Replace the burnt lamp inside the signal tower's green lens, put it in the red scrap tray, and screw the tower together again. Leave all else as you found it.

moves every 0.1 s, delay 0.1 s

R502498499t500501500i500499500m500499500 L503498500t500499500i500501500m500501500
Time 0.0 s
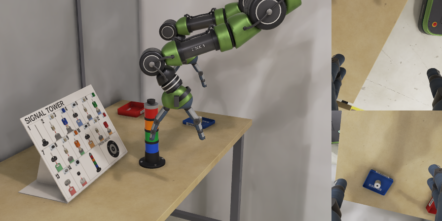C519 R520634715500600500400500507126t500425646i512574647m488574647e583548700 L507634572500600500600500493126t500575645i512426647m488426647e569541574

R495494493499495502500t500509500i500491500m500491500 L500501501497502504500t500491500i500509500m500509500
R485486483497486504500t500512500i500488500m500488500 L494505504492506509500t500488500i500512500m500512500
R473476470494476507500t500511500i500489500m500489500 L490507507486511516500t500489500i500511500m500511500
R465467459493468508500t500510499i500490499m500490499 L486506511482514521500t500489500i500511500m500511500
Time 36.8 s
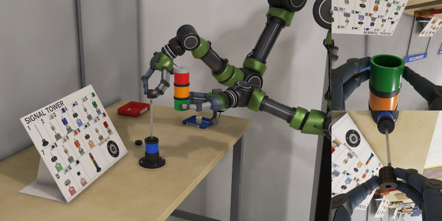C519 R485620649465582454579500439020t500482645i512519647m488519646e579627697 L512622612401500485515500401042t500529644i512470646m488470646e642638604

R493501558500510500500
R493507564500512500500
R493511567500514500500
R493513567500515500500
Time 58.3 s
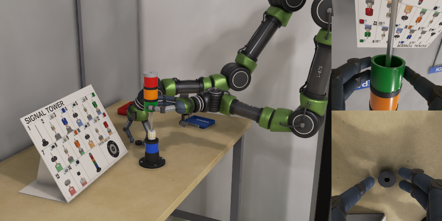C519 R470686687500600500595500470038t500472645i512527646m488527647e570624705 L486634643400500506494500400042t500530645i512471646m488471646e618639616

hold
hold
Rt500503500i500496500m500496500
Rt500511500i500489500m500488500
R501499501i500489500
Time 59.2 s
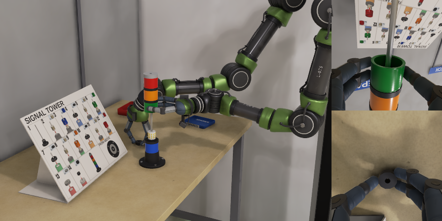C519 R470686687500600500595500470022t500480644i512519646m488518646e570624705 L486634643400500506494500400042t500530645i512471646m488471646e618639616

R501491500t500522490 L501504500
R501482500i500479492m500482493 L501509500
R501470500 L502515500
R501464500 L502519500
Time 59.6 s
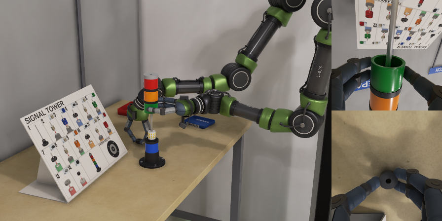C519 R470683687500600500595500470019t500482643i512519646m488517646e571624705 L486636643400500506494500400042t500530645i512471646m488471646e618639616

R501465500 L501520500
R501472500 L501519500
R501483500 L501514500500500499500
L501509500
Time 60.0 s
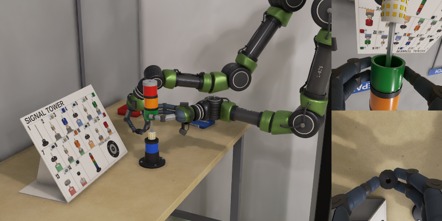C519 R470672687500600500595500470019t500482643i512519646m488517646e570624705 L486643643400500506494500400042t500530645i512471646m488471646e618639616

L501506500
L501504500
hold
L501501500
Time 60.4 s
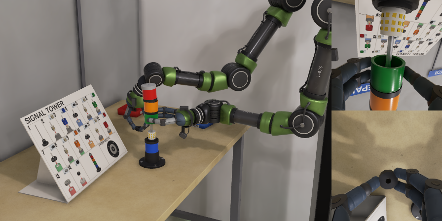C519 R470671687500600500595500470019t500482643i512519646m488517646e570624705 L486646644400500506494500400042t500530645i512471646m488471646e618639616

hold
hold
hold
L501495500
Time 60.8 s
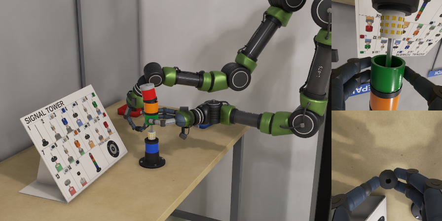C519 R470671687500600500595500470019t500482643i512519646m488517646e570624705 L486646644400500506494500400042t500530645i512471646m488471646e618639616

L501491500
L501491500
R501498500
hold
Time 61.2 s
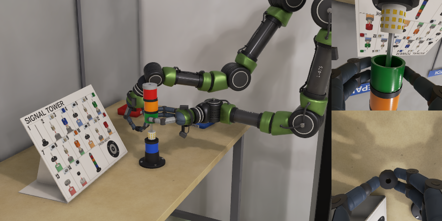C519 R470671687500600500595500470019t500482643i512519646m488517646e570624705 L486644644400501506494500400042t500530645i512471646m488471646e618639616

hold
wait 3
L501499499500500502500
L501499499501500503500
Rt500520492i500478491 L501499500501500504500
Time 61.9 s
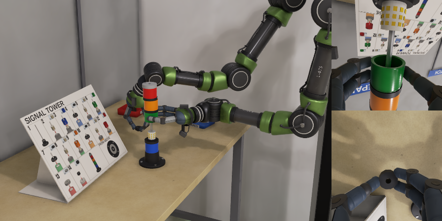C519 R470671687500600500595500470019t500482643i512519646m488517646e570624705 L486644643400500506494500400042t500530645i512471646m488471646e618639616

L501499500501500504500
L500499500500500504500
L500499500500500503500
hold
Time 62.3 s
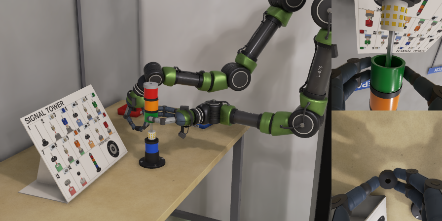C519 R470671687500600500595500470019t500482644i512519646m488517646e570624705 L486644643400495506494501400042t500530645i512471646m488471646e618638616

L501499500
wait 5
L501501500
L501503500
L501505500
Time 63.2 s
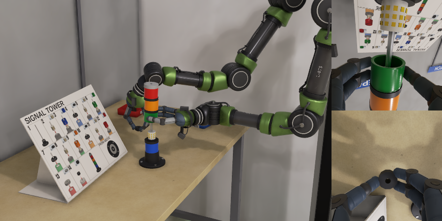C519 R470671687500600500595500470019t500482644i512519646m488517646e570624705 L486644643400494506494501400042t500530645i512471646m488471646e618638616

L501504500
L501503500
Lt500473490m500520495
hold
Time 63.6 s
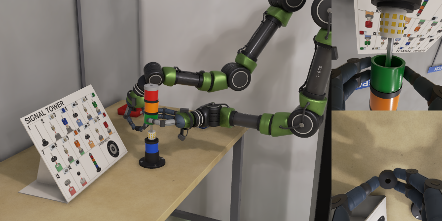C519 R470671687500600500595500470019t500482644i512519646m488517646e570624705 L486646643400494506494501400042t500530645i512471646m488471646e617638616

hold
L502503501501500499500
L502508501501500498500
L502516501501500498500
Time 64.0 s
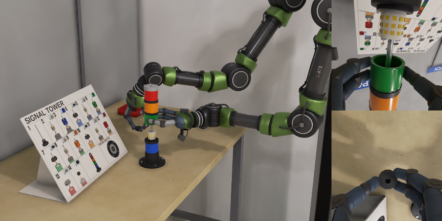C519 R470671687500600500595500470019t500482644i512519646m488517646e570624705 L486647644400495506494502400042t500530645i512470646m488470646e617638616

L502520501
L501521500
R501498500 L501518500
R501490499500499500500 L501513500
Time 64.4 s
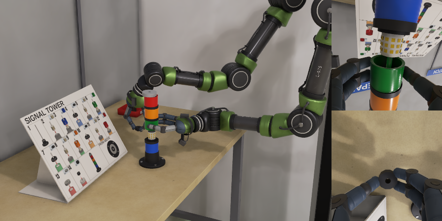C519 R470671687500600500595500470019t500482644i512519646m488517646e570624705 L486653644400496506494502400042t500530645i512470646m488470646e617638617

R502480497500498500500 L501509500
R503464492500495500500 L501506500500500499500
R505452487500493500500 L501506500
R507441481500490500500 L501507499499500498500
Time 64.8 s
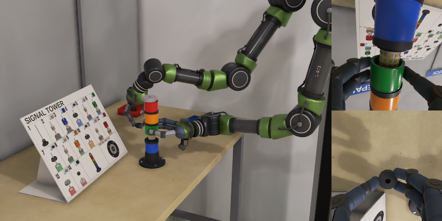C519 R470664686500600500596500473019t500482644i512519646m488517646e569623704 L486657644400497506494502400042t500530645i512470646m488470646e616638617

R509436476500488499500 L502508499499500497500
R511434472500486499500
R511434470500485499500
R513436466500485500500
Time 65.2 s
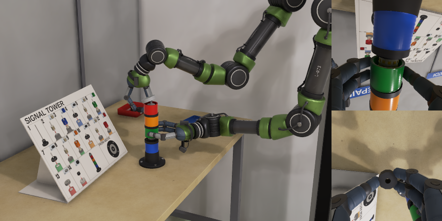C519 R473643678500600500599500486019t500482644i512519646m488517646e566620700 L486659644400499506494501400042t500529645i512470646m488470646e616638617

R513437463500485500500
R515440460500485500500
R516444456500485499500
R518452452500486499500
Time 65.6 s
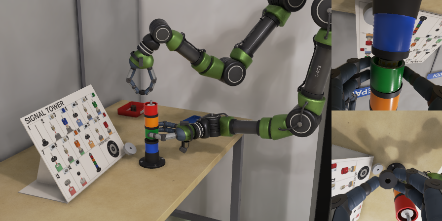C519 R477622665500600500600500504019t500482644i512519646m488517646e561613693 L486659644400500506494501400042t500529645i512470646m488470646e616638617

R518461449500487500500
R518479452500489500500
R515496458499492500500
R511511471499494499500 Lt500475491
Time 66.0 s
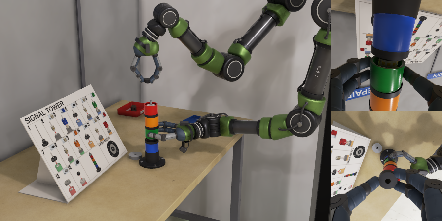C519 R483611649500600501598500518019t500482644i512519646m488517646e560608684 L486659643400500506494501400042t500529645i512470646m488470646e616638617

R507516484
R504513494500498500500
hold
R501502500i500478490
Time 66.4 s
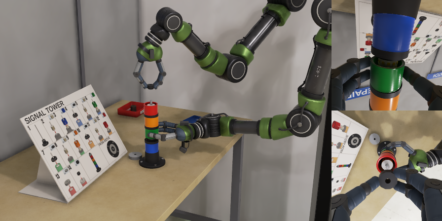C519 R485615643501600500597499523019t500482644i512519646m488517646e562610683 L486659643400500506494501400042t500530645i512470646m488470646e616638617

hold
hold
hold
L501495500
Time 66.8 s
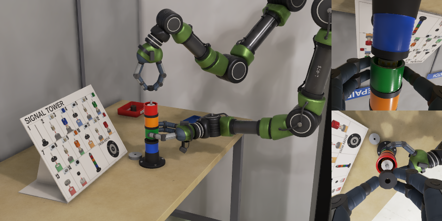C519 R485616643500600500597500523019t500481644i512518646m488516646e562610683 L486659643400500506494501400042t500530645i512470646m488470646e616638617

L501491500
L501487500
L501487500
L501491501
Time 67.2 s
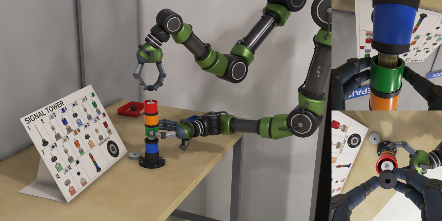C519 R485616643500600500597500523019t500481644i512518646m488516646e562610683 L486656643400500506494501400042t500530645i512470646m488470646e617638617

hold
hold
L500498500
hold
hold
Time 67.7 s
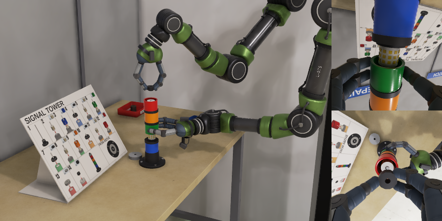C519 R485616643500600500597500523019t500481644i512518646m488516646e562610683 L486655643400500506494501400042t500530645i512470646m488470646e617638617

hold
R501499498495505499500
R501498496490510498500
R501497493484517496500
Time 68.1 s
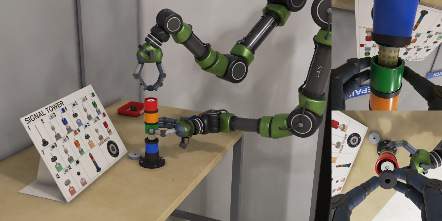C519 R485615642502600494599499516019t500481644i512518646m488516646e562610684 L486655643400500506494501400042t500530645i512470646m488470646e617638617

R501495490479523495500
R499493487473529493500
R496491484470534492500
R492489484468537490500
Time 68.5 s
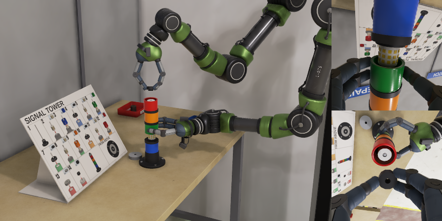C519 R484614637503595468599493489019t500481644i512518646m488516646e561611687 L486655643400500506494501400042t500530645i512470646m488470646e617638617

R490488484467539489500
R486487486467539488500
R483486488467539488500
R480485492468539488500
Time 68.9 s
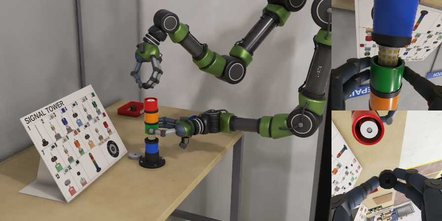C519 R480609631492576436583469454019t500481644i512518646m488516646e561612690 L486655643400500506494501400042t500530645i512470646m488470646e617638617

R477485496468540487500
R475486501468540486500
R473488505468540486500
R472490511469540486500
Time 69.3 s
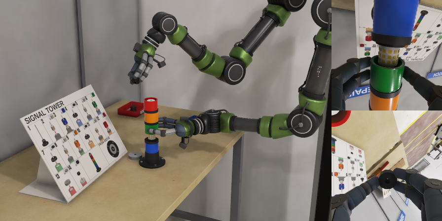C519 R469604631465549420545434440019t500481644i512518646m488516646e562614693 L486655643400500506494501400042t500530645i512470646m488470646e617638617

R472492515470541485500
R472494520470541485500
R472498524470541484500
R473502529471541484500
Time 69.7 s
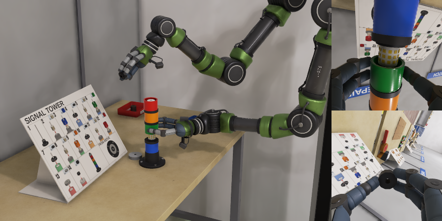C519 R460602636439533428510413452019t500481644i512518646m488516646e563616695 L486655643400500506494501400042t500530645i512470646m488470646e617638617

R475505533471541484500
R479509536472541484500
R481513538472541483500
R485517540472541482500
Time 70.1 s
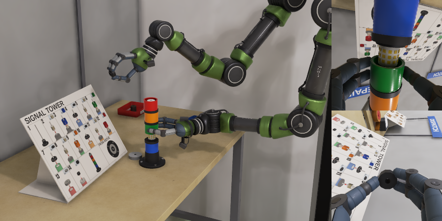C519 R451605648416527453477404486019t500481644i512518646m488516646e563617698 L486655643400500506494501400042t500530645i512470646m488470646e617638617

R488521542472541482500
R493526542473541482500
R497529542473541481500
R503532540474541480500
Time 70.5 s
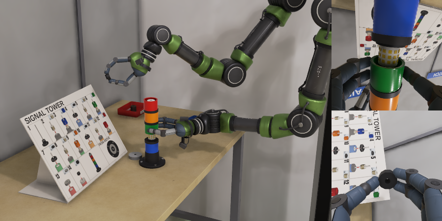C519 R447614665408539490460416537019t500481644i512518646m488516646e564618700 L486655643400500506494501400042t500530645i512470646m488470646e617638617

R507535538474541480500
R512538535474541479500
R515540533474541479500
R519542529475540479500
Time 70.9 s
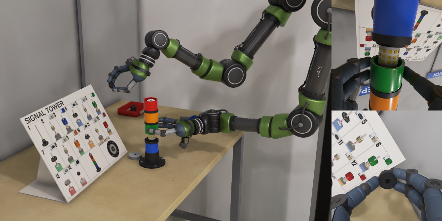C519 R450626676420558513468439572019t500481644i512518646m488516646e565620703 L486655643400500506494501400042t500530645i512470646m488470646e617638617

R522543525475540478500
R526545520475540477500 L501501500
R528545516475540477500 L501503500
R530547511476540476500 L501504500499500500500
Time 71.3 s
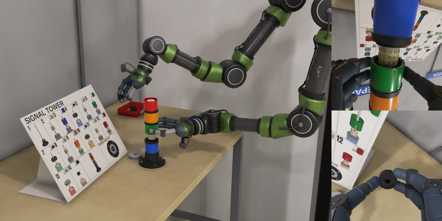C519 R459642683448582524496469595019t500481644i512518646m488516646e566621706 L486656643400500506494501400042t500530645i512470646m488470646e617638617

R531548507476540476500 L501504500
R531551501476539475500 L501504499
R531555498476537476500 L501505499
R527558497480532480500 L501505500
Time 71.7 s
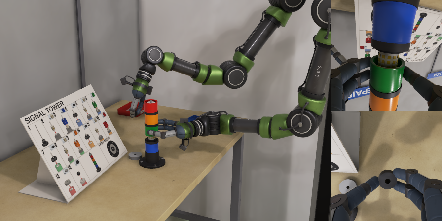C519 R469659685483597515534491594019t500481644i512518646m488516646e568623709 L486658643400500506494500400042t500530645i512470646m488470646e616638617

R524558497484525484500 L501506500
R518553498490517490500 L501505500
R513545500495510494500 L501505500
R508535500498504498500 L501505500
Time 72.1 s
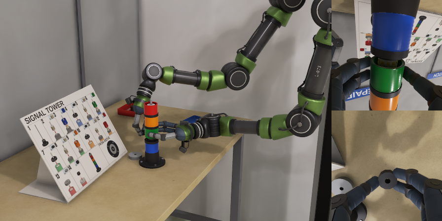C519 R476678684501600503555497584019t500481644i512518646m488516646e571625711 L486660643400500506494500400042t500530645i512470646m488470646e616638617

R504525500 L501506500i500521495m500522494
R502517500 L501505500
R501512500i500478490m500484494 L501505500
R501507500
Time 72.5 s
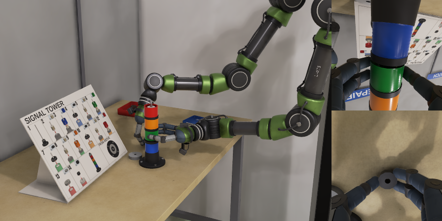C519 R477686684501600502556498583019t500481644i512518646m488516646e572626712 L486662643400500506494501400042t500529645i512470646m488470646e615638617

R501503500
hold
hold
R501500500500502500500t500511497i500488496m500492498 Lt500487497i500511498m500511498
R501500500500503500500t500501500i500500501m500500501 Lt500501500i500501500m500501500
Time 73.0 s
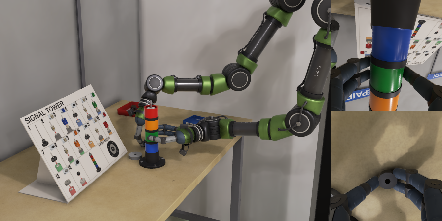C519 R477686684501600502556498583020t500481644i512518646m488517646e572626712 L486662643400500506494500400043t500530645i512470646m488470646e615638617

Rt500499500i500501500m500501500 Lt500501500i500499500m500499500
Rt500498500i500503500m500502500 Lt500502500i500497500m500497500
Rt500497499i500503499m500503499 Lt500503500i500496500m500496500
Rt500492500i500508500m500511500 Lt500508500i500492500m500492500
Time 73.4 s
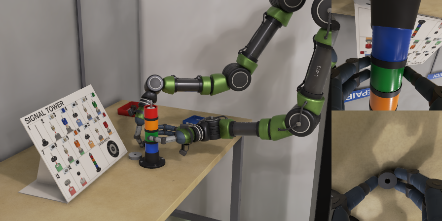C519 R477686684501600502558498582025t500479644i512521646m488519646e572626711 L486662643400500506494500400049t500533645i512467646m488467646e615638617

Rt500480500i500517500m500519500 Lt500509500
R501498500t500474501i500518501m500519501
R501491499t500475500
R500483496500501500500t500482499m500507500 L501500499t500501501
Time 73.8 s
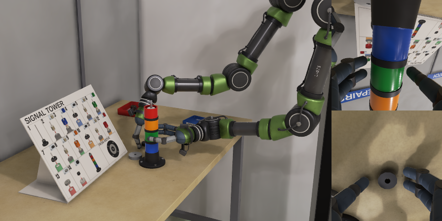C519 R477686684501600502558498582067t500454645i512538647m488538647e572626712 L486662643400500506494500400064t500541645i512461646m488461646e615638617

R496476485500502500500t500498500 L505500499i500499500m500499500
R492476471499504499500t500507501 L511499499
R487481456498505499500t500510501 L519499499
R483489445497506499500 L525499498
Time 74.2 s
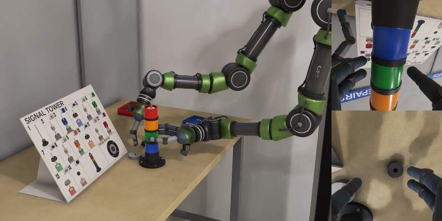C519 R475679676502600501561498580069t500455645i512540647m488541647e569623708 L489662643400500506494500400065t500542646i512460646m488460646e618638616

R483500443497507499500 L532498497
R485508448497506500500 L538496497
R490515463498505500500 L541491497
R495518478 L540486498500500500500
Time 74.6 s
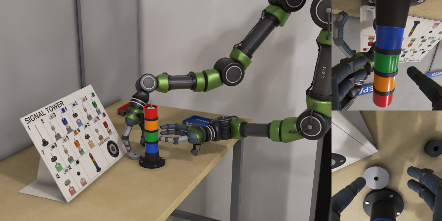C519 R469681658503600498566500575066t500457645i512540647m488541647e561616700 L500661642400500506494501400065t500542646i512460646m488460646e627639611

R498517491 L535479498
R500515497 L530475499
R500509500 L522473499
L516474499
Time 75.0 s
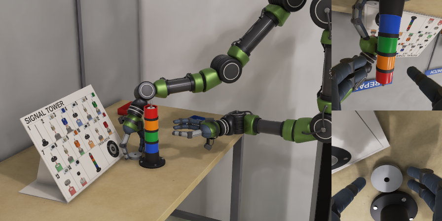C519 R468686656503600497567500574066t500458645i512540647m488541647e559614698 L511654642400501506494501400065t500542646i512460646m488460646e635639605

L510478499
L507483500
L504489500
hold
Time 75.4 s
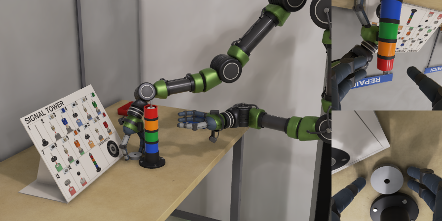C519 R468686656503600497567500574066t500458645i512541647m488541647e559614698 L513648642400500506494501400065t500542646i512460646m488460646e638639603

Ri500501500
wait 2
Rt500509500i500492500m500492500
R501500500t500512500i500488500m500488500
Rt500512500m500488500
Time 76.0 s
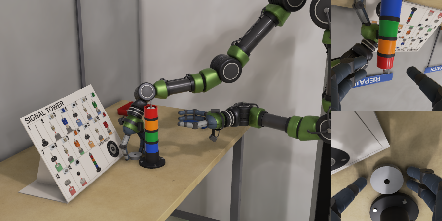C519 R468686656503600498567500574055t500464645i512537646m488535647e559614698 L513647641400500506494501400065t500542646i512460646m488460646e638639603

R501500499t500501500i500499500m500499500
Rt500506499i500496500m500496499
Rt500511497i500493499m500491498
Rt500515496i500489498m500488497
